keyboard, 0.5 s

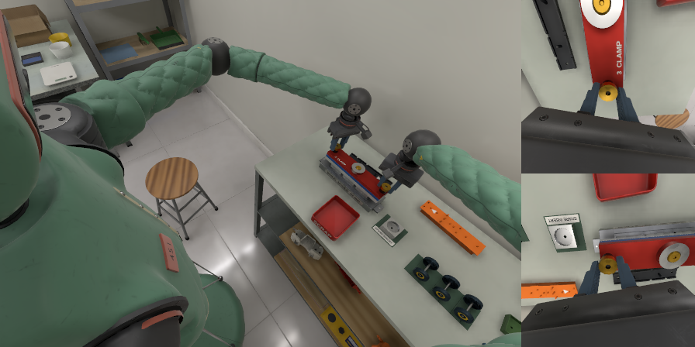R 462 667 445, 1 100 0, -70 0 72, 30. L 326 668 633, 0 100 0, -95 0 -33, 31. Base. Camera 788, 3 81 59, 100 -3 0

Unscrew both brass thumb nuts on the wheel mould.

R> q58 x13 L> q58 x13
